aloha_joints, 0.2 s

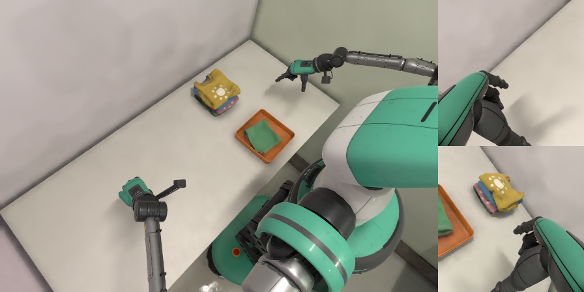R joints 60 107 -74 121 98 -31 -15, 396 -398 173, 5 0 -100, 91 42 4, 73, tips 15 -13 123, 15 106 124, 7 44 74, -10 40 66, -21 39 60. L joints 33 95 -44 125 59 -42 42, 442 343 168, 3 -1 -100, -100 9 -3, 71, tips 15 12 123, 15 -105 124, 7 -43 74, -10 -40 66, -22 -39 60. Torso joints 276. Base. Camera 158 403 992, 26 -39 -88, -72 -69 10
[0.574, 1.663, -0.765, 2.180, 1.034, -0.725, 0.731, 0.74, 0.015, 0.012, 0.123, 0.015, -0.105, 0.124, 0.007, -0.043, 0.074, -0.010, -0.040, 0.066, -0.022, -0.039, 0.060, 1.046, 1.870, -1.285, 2.116, 1.715, -0.538, -0.268, 0.76, 0.015, -0.013, 0.123, 0.015, 0.106, 0.124, 0.007, 0.044, 0.074, -0.010, 0.040, 0.066, -0.021, 0.039, 0.060, 0.276, 0.000, 0.000, 0.000]

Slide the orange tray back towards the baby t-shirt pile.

[0.576, 1.665, -0.763, 2.181, 1.040, -0.726, 0.728, 0.74, 0.015, 0.012, 0.123, 0.015, -0.105, 0.124, 0.007, -0.043, 0.074, -0.010, -0.040, 0.066, -0.021, -0.039, 0.060, 1.031, 1.865, -1.264, 2.114, 1.640, -0.533, -0.137, 0.75, 0.015, -0.013, 0.123, 0.015, 0.106, 0.123, 0.006, 0.043, 0.073, -0.010, 0.040, 0.066, -0.021, 0.039, 0.059, 0.276, 0.000, 0.000, 0.000]
